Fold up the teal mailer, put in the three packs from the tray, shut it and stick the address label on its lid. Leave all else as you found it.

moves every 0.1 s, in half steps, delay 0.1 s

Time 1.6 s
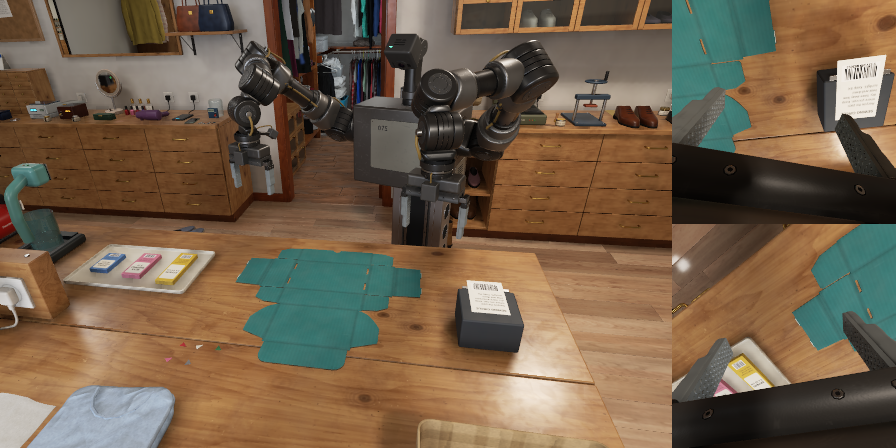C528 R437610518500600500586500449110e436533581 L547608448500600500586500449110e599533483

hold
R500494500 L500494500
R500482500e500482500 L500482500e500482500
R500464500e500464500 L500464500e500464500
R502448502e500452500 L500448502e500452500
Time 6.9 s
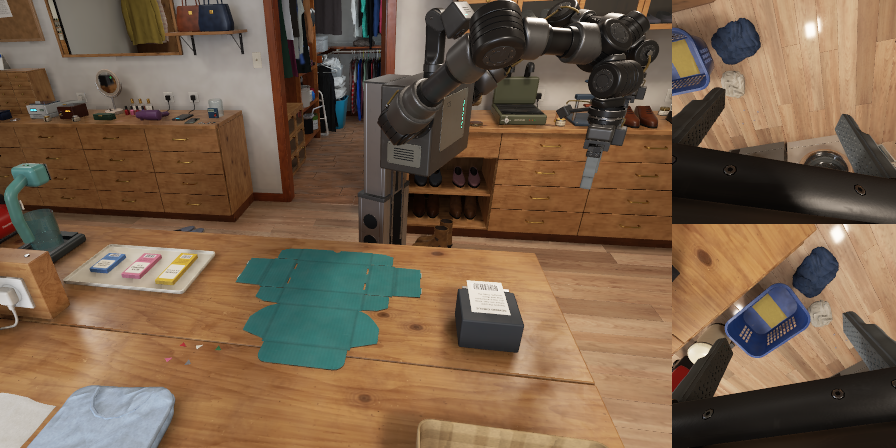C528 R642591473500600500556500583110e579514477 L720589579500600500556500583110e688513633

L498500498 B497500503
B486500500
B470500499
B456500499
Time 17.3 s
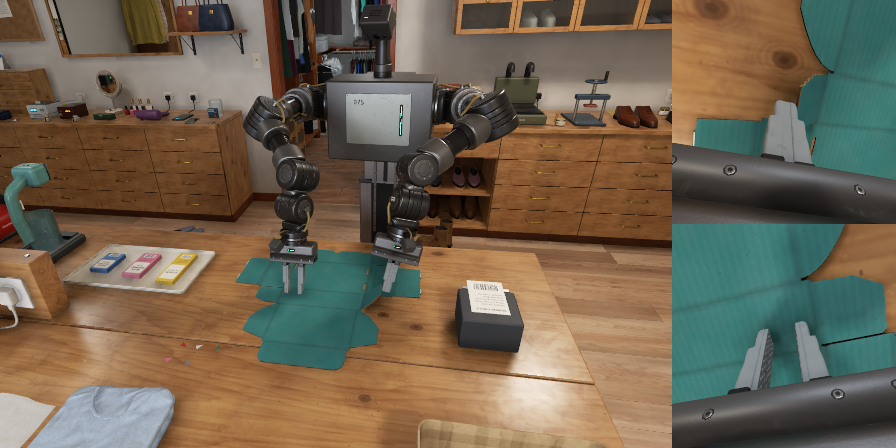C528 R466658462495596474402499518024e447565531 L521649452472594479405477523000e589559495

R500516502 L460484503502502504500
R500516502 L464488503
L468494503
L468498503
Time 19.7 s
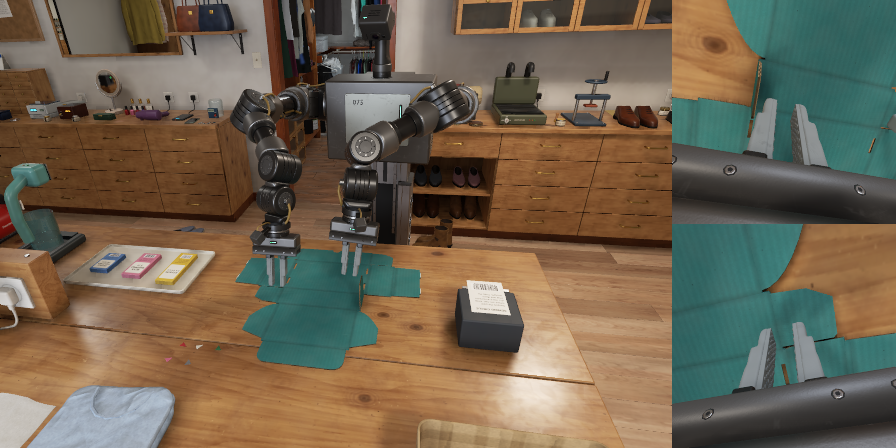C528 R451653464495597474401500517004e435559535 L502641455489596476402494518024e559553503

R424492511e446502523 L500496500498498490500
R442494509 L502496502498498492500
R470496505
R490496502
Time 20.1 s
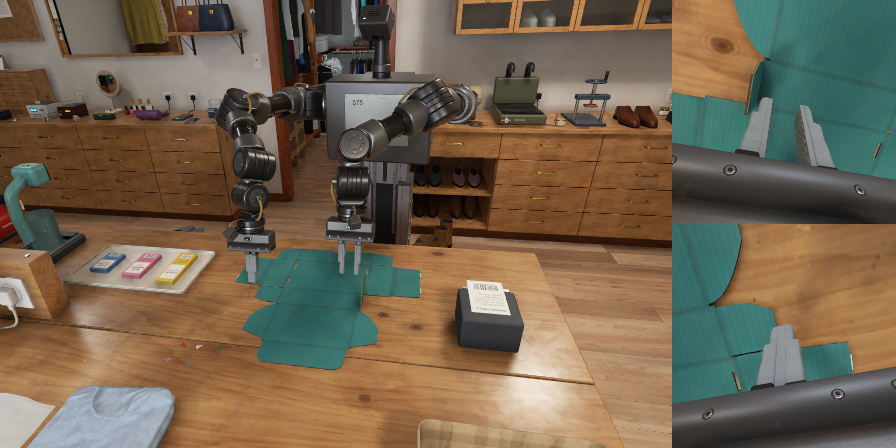C528 R439651466496597475401500517000e427560539 L501640456495597475401499517024e555553505

hold
hold
L500500500
R500506500 L498518500500500498500
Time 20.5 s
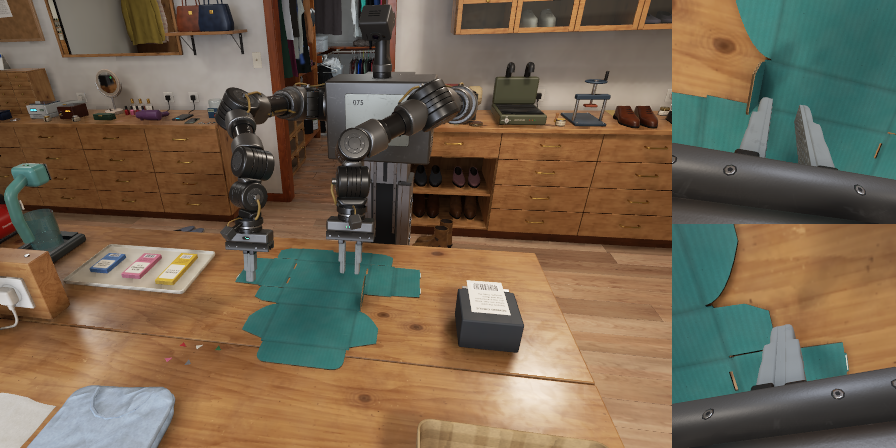C528 R439651466495597475401500517000e427559539 L502640456495597475401499517024e555553505

R498518502500502500500 L498548500
R498526502 L498576502
R498530500 L498584500e494564494
R500528500 L498576500e496562494
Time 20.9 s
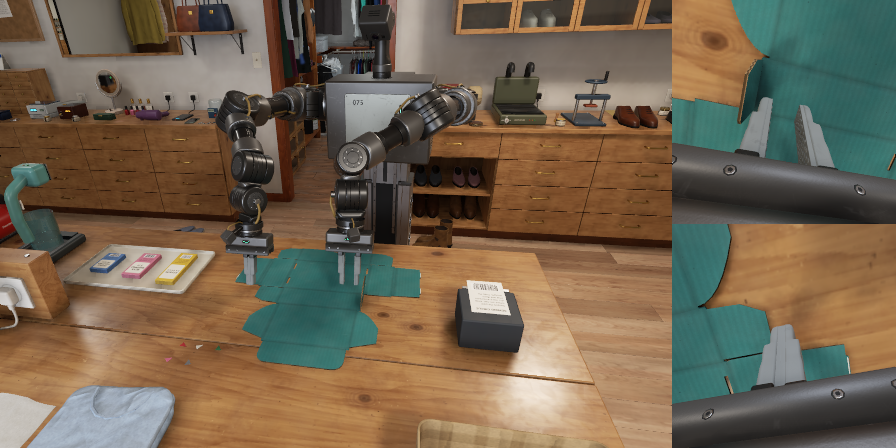C528 R438655466495597475402500518000e427562539 L501652456496597475401500517024e553562505

R502526500 L498554500
R508518500 L500530500
R518510498
R520504494 L500516502500502500500
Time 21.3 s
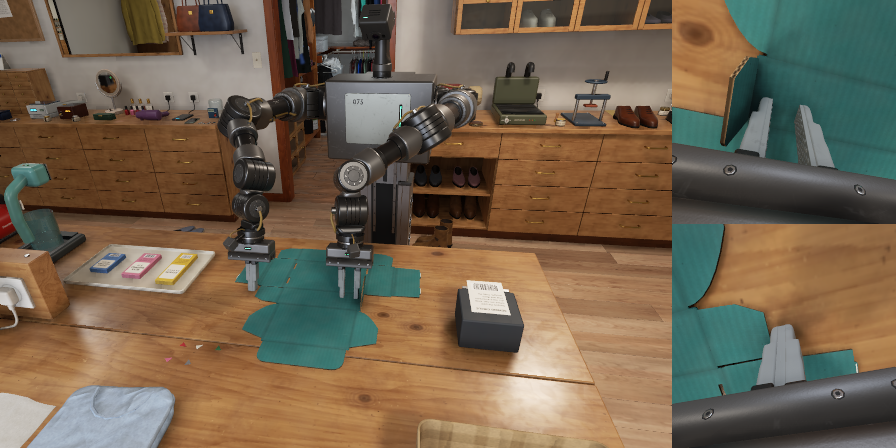C528 R439659467495596474402499518000e428565538 L501658455496596474401500517024e552568505

R518500494
R512496494
R512490494
R512480494
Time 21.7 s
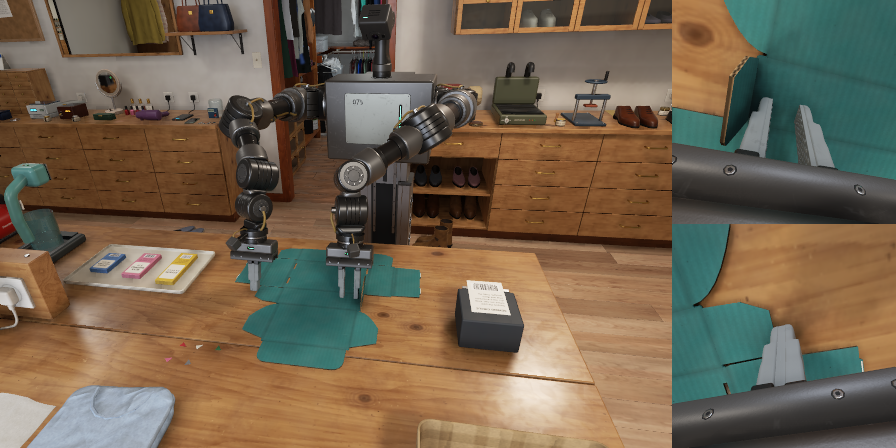C528 R440658467494597475402499518000e429564537 L501658455496596473401500517024e552567504

R514474494
R516472494
R520470494
R508482496
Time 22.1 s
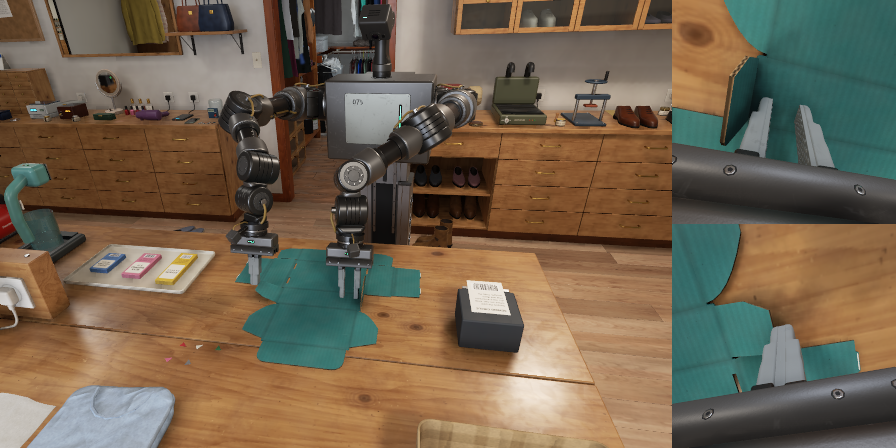C528 R442652466494597475402499518000e430561538 L501658455495596473401500517024e552568504

R484504500
R472526502
R478540500
R496538498
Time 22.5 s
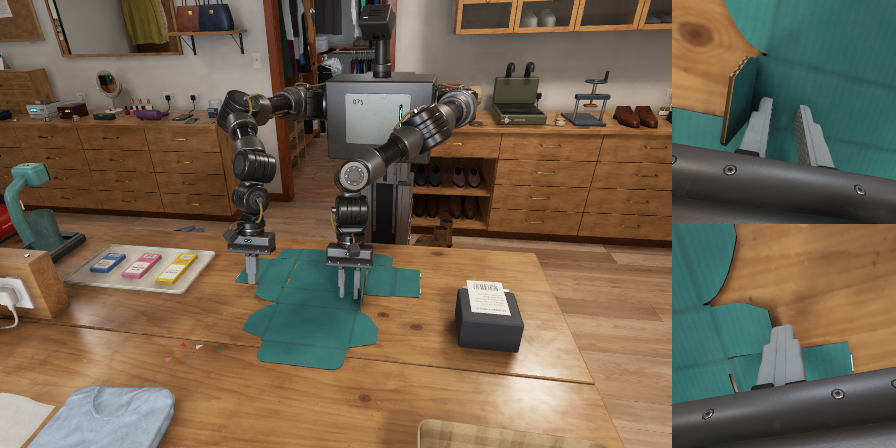C528 R439655467495597475402500518000e427563538 L501658456495596473401500517024e552568505

R510522496 L500516502
R516502496
R512490496
R512482496498498492500
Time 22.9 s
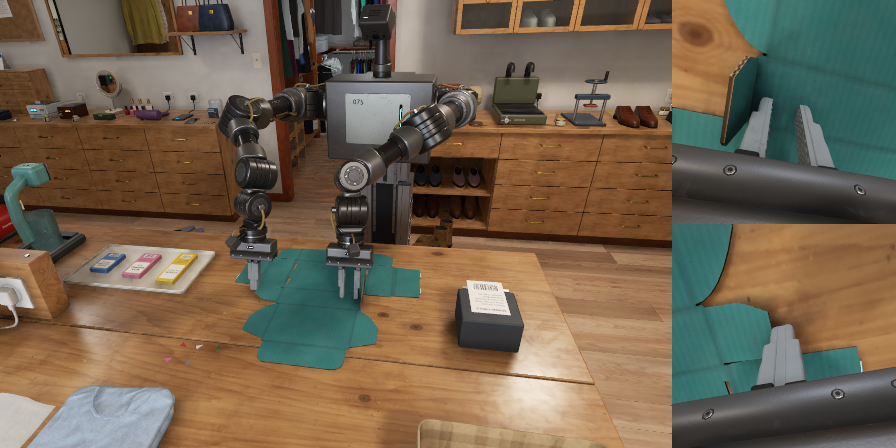C528 R440657466495597474402499518000e428565538 L501658456495596473401500517024e552568505

R518476494496496480500
R526472492497492470500 L500516502
R532470491495490464500
R536474491495490470500
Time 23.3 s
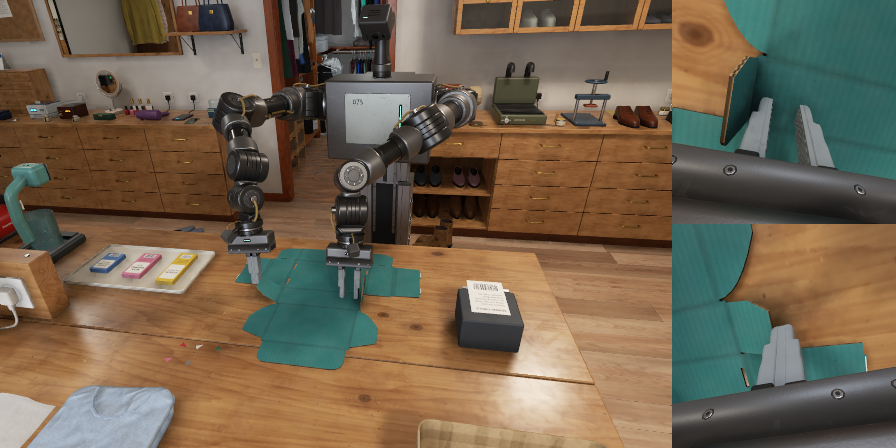C528 R444651466512595472402517514000e422563542 L501658456496596473401500517024e552568504

R536480491496494482500
R536484491500496492500
R536486491
R536490491
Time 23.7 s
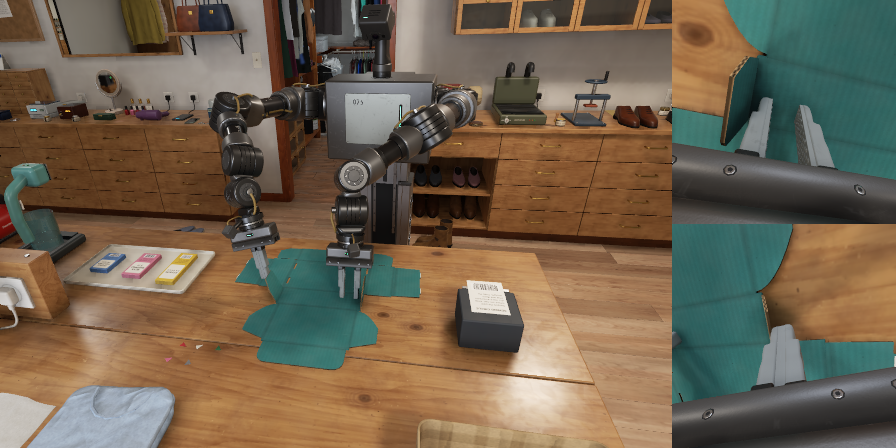C528 R451647464521593471404525511000e421562542 L501658456495596473401500517024e552568505

R532494493
R532500493
R530504493
R532510493
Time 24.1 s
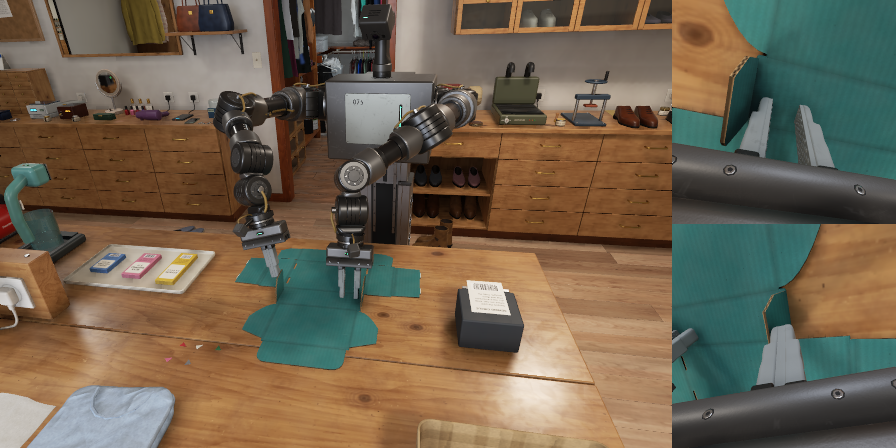C528 R457646463521593471404525511000e425562540 L501658456495596473401500517024e552568505

R530514493
R528518492
R524522492
R522526494
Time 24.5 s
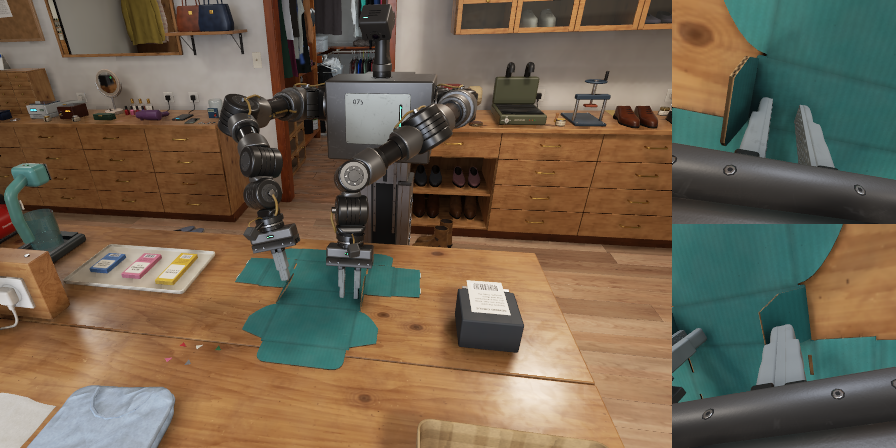C528 R463649462521593471404525511000e429564538 L501658456495596473401500517024e552568505

R518528494
R516530494
R512532496
R508528496
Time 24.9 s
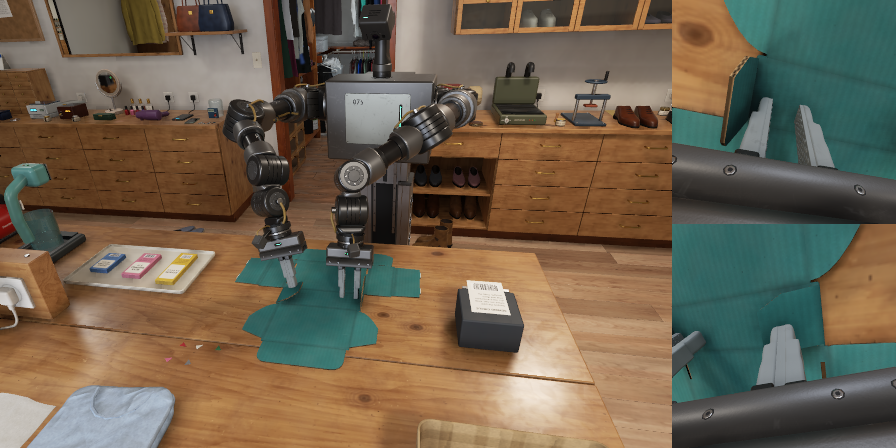C528 R467655462521593471404525511000e431568536 L501658456495596473401500517024e552567505

R502520496
R498498498500500502500
R494466498502502508500
R494436498502504514500e520438496 L502502510502500500476
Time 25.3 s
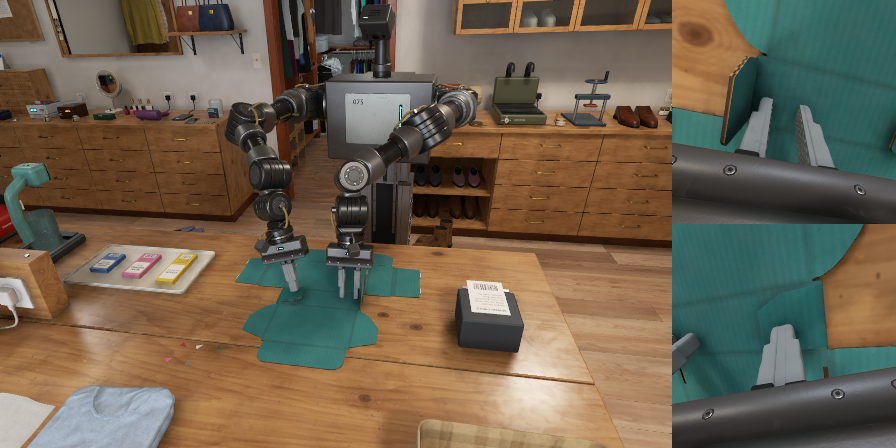C528 R467654462519594471403523511000e432567536 L501658456495596473401500517024e552567505

R496418498504506520500 L506478526
R500432518504506522500 L515462550
R505458548504504518500 L527456574
R509486574502504514524 L543474587
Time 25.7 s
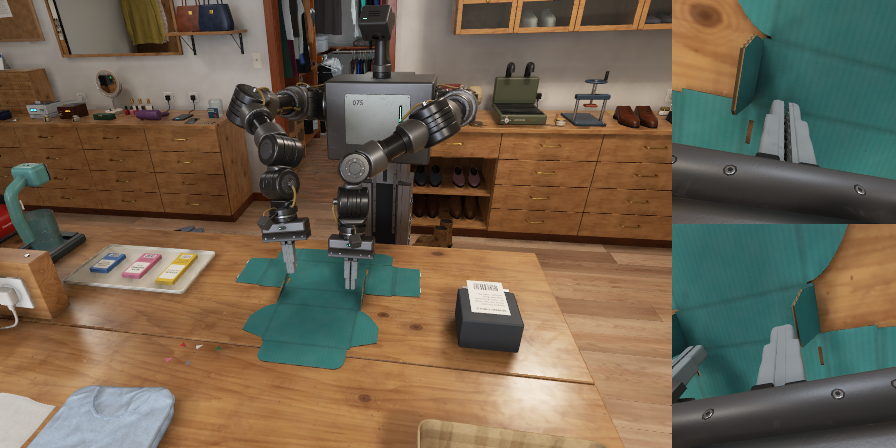C528 R467641465505596473402510515000e436554536 L504653464495596474401500517000e560560502

R509502580502504510500 L557486581
R511514576502502508500 L573496569502500498500
R513526572 L585502563e572476485
R515532572502502504500 L589504560
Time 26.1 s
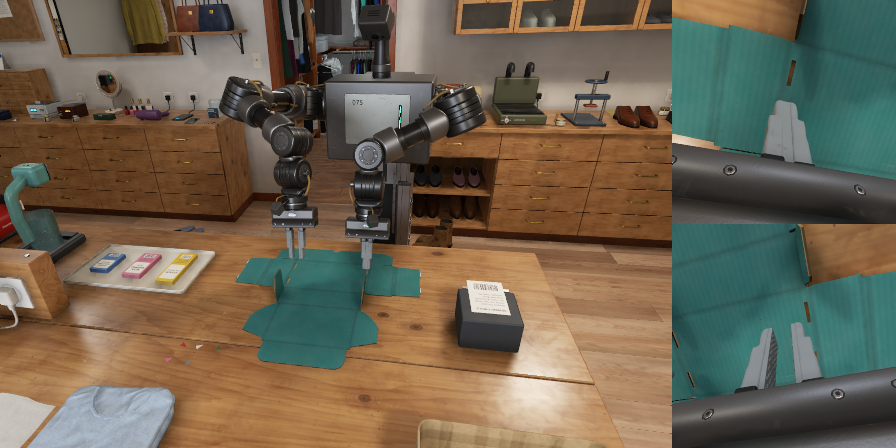C528 R469643481499596473401504517024e430552539 L518651479496596474402500517000e574555498

R513534574502502504500 L589502562
R511530568502500504500 L579502555
R509524554502500504500 L563502545
R507516534 L544502529
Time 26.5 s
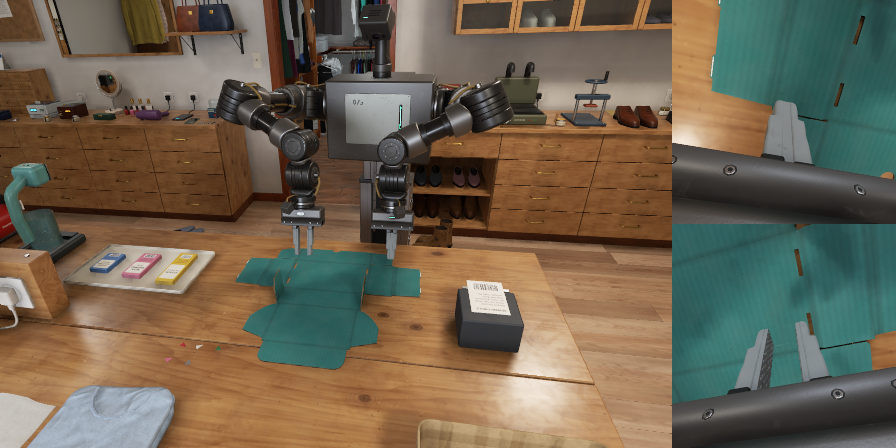C528 R471649494496596474402501518024e428554540 L533651490495596474402500517000e587553496

R504510516
L504500502
hold
hold
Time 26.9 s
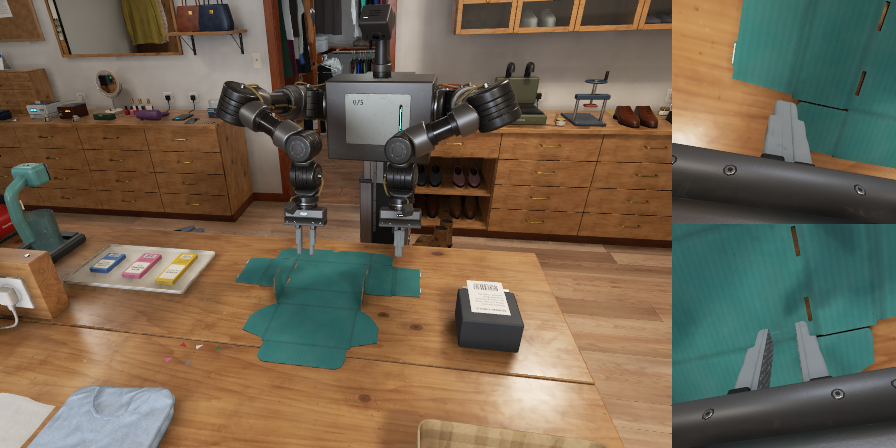C528 R472650496496597474402500518024e428555540 L536651492496597474402500517000e589553496

R500524500 L500522502
R502548502 L502542504
R502554502e510530490 L500546504
R500540500e506520494 L496532500
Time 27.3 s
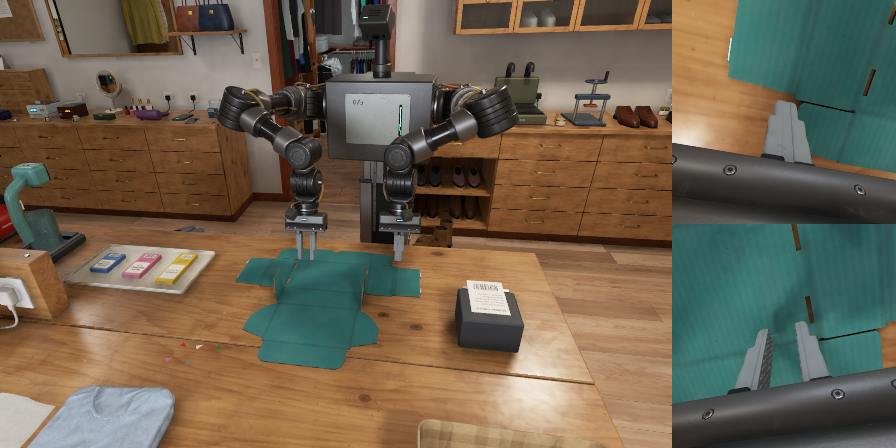C528 R472658496496597475402500518024e429559538 L536657492496597474401500517000e588558495

Re500514498 L488516504
R498516500 L480504504
L476502504
L482498500
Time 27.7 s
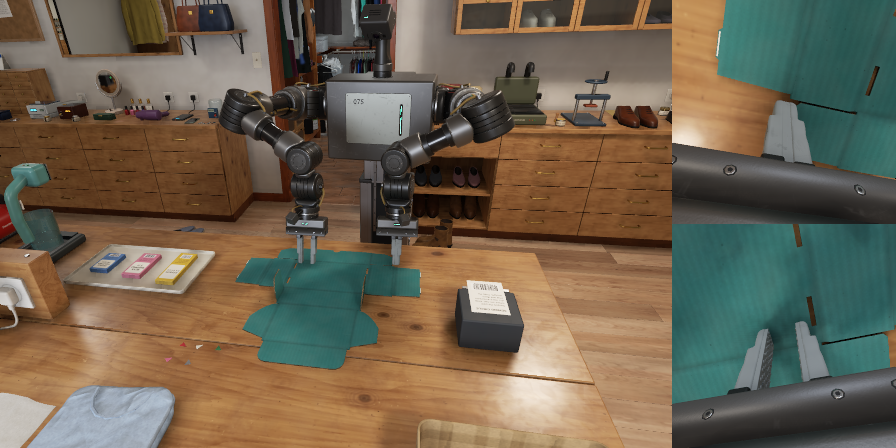C528 R472658496495596474402500518024e429560538 L534659493497596474401501517000e585559495

L486492500
L486486500
L484476500
L480472500
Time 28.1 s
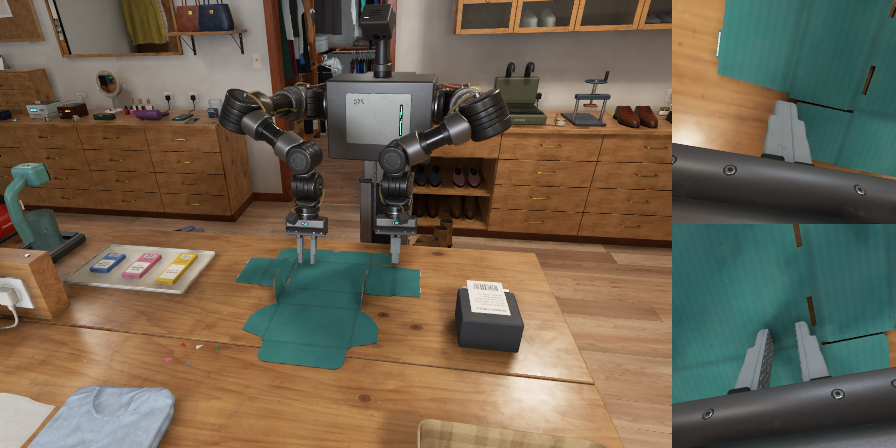C528 R472658496495596474402500518024e429560538 L534656493497597474401502517000e584557496

L478470502
L480474500
L502492498
L522514494e530504497
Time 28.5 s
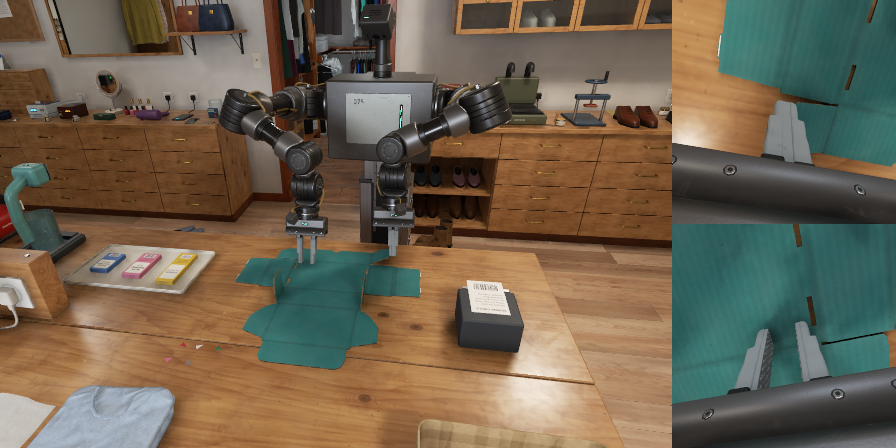C528 R472658496495596474402500518024e429560538 L533651493497597474402501517000e585554496

L526534492
L512540494
L494530498
L482512500
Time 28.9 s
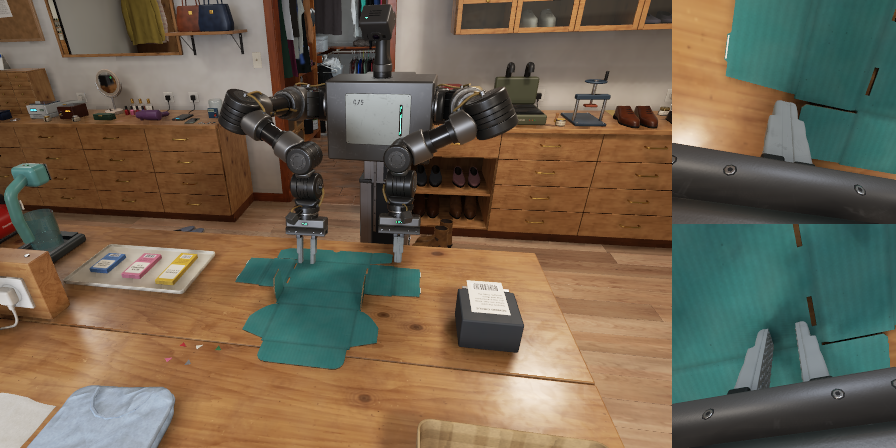C528 R472658496495596474402500518024e428560538 L535658492496597474402500517000e587558495

L482494502
L488484502500500502500
L484476502504504514500
L476472502506508526500
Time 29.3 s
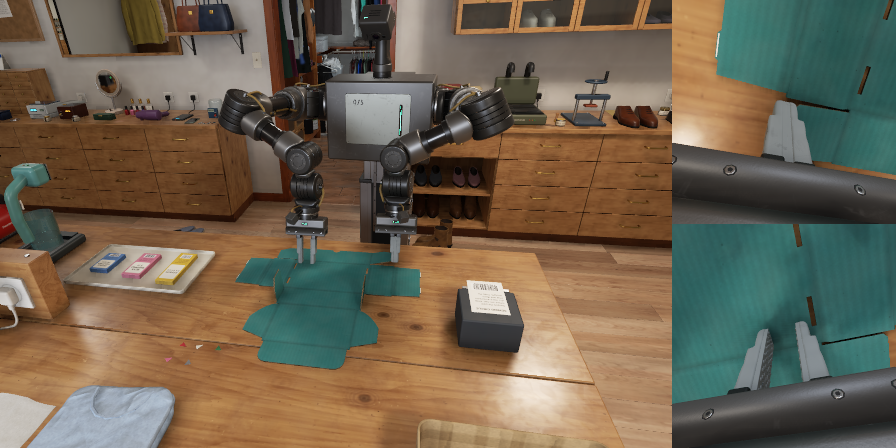C528 R472658496495596474402500517024e429560538 L533655493493597475402498518000e588557495

L470470501505510534500
L466472503505508534500
L460476503506506524500
L456480505504504514500
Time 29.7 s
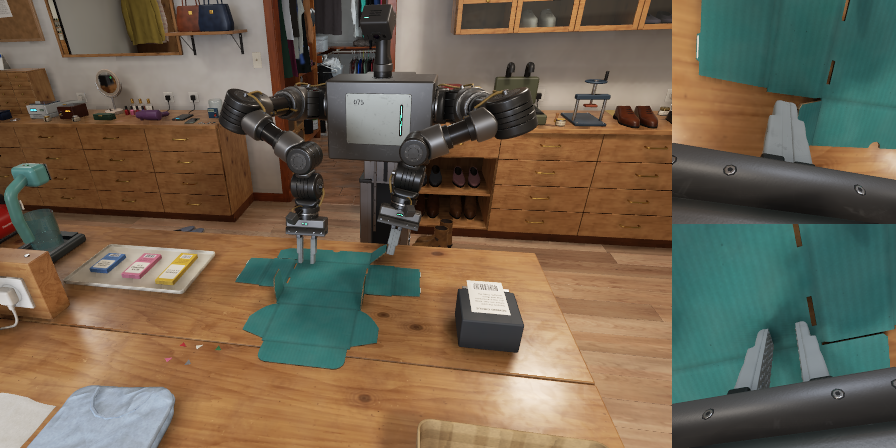C528 R472658496495596474402500517024e428560538 L528649494473594479405477522000e601558495

L460484503
L464488503e468484501
L466492503e466488501
L466496503e464494501
